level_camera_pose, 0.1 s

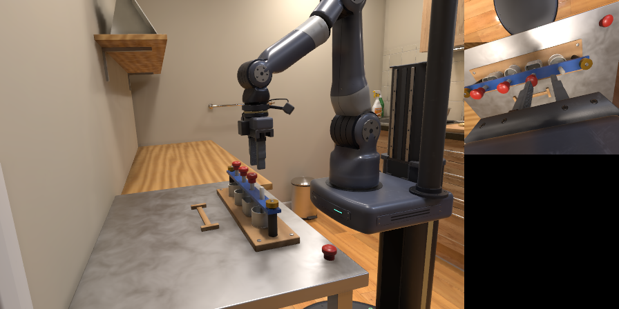R 57 175 729, 0 100 0, 29 1 -96, 39. Base. Camera 342, -1 20 98, 100 6 0
R514544432500600500529501404039 B500500500

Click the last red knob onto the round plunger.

R522549421501600500533500406043
